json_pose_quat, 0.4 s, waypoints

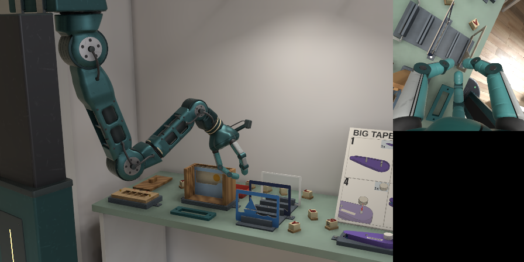R 489 -205 151, 9 -52 -85, -98 -21 2, 19, tips 0 -18 153, 15 9 152, -16 9 152. Camera -788 -1144 642, 73 64 -22, 65 -76 -2
{"arm": {"position": [0.489, -0.205, 0.151], "rotation": [0.182, 0.749, -0.603, 0.207], "gripper": 0.019, "thumb": [0.000, -0.018, 0.153], "index": [0.015, 0.009, 0.152], "middle": [-0.016, 0.009, 0.152]}}

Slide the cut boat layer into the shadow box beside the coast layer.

{"arm": {"position": [0.467, -0.273, 0.145], "rotation": [0.186, 0.750, -0.602, 0.201], "index": [0.014, 0.009, 0.152], "middle": [-0.016, 0.010, 0.152]}}
